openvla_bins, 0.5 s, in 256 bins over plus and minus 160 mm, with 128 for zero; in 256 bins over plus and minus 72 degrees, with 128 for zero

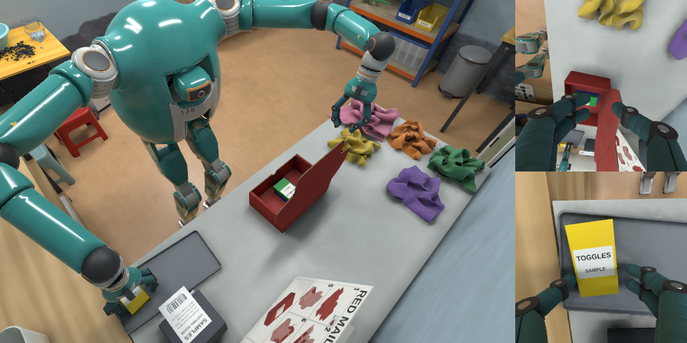R -323 334 781, -2 62 79, 70 -55 45, 66, tips 0 -42 145, 12 41 146, -12 41 146. L 272 -144 906, -22 79 57, 81 47 -34, 29, tips 0 23 145, 12 -22 147, -12 -22 147. Base. Camera 1633, 2 -61 -79

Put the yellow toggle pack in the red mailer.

129 128 130 128 128 128 129 128 130 128 128 126 128 128 126 128 128 128 128 128 128 128 57 128 128 128 128 128 128 128 128 128 128 128 128
